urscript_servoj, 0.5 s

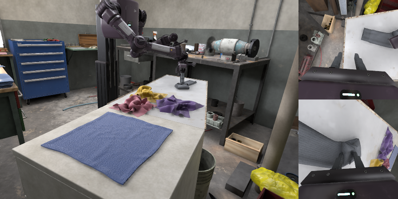R joints 44 -9 -54 47 -29 -96 50, 568 -16 832, 24 -53 -82, 34 -74 58, 33. L joints -7 -3 5 124 9 -91 -21, 474 260 940, 43 0 -90, -9 -100 -4, 40. Torso joints 786. Base. Camera 910 -1280 1160, -40 85 -34, 90 44 4
servoj([0.7706, -0.1555, -0.9492, 0.8176, -0.5110, -1.6742, 0.8645]) # right
rq_move(179) # right
servoj([-0.1229, -0.0503, 0.0831, 2.1652, 0.1642, -1.5876, -0.3590]) # left
rq_move(163) # left
set_torso([0.786])
set_base([0.000, 0.000, 0.0000])

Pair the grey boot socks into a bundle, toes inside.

servoj([0.7569, -0.2046, -0.9181, 0.8718, -0.5106, -1.7713, 0.8648]) # right
servoj([-0.1230, -0.0492, 0.0819, 2.1653, 0.1644, -1.5878, -0.3578]) # left
